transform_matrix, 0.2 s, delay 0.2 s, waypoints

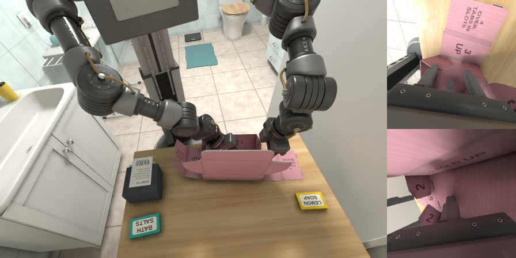R 541 120 29, 35 47 -81, -35 -74 -58, 0. L 570 211 82, -20 -10 -97, 90 -42 -14, 63. Base. Camera 835 -93 645, -63 15 -76, 36 92 -12
right matrix: 0.872 -0.346 0.346 0.541 -0.481 -0.739 0.472 0.120 0.092 -0.578 -0.811 0.029; gripper: 0.000
left matrix: 0.397 0.896 -0.197 0.570 0.901 -0.422 -0.105 0.211 -0.177 -0.136 -0.975 0.082; gripper: 0.063
base: 0.000 0.000 0.000

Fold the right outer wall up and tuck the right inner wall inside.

right matrix: 0.872 -0.351 0.342 0.535 -0.481 -0.741 0.467 0.106 0.090 -0.572 -0.815 0.077
left matrix: 0.391 0.891 -0.230 0.572 0.903 -0.419 -0.089 0.209 -0.176 -0.173 -0.969 0.074; gripper: 0.049
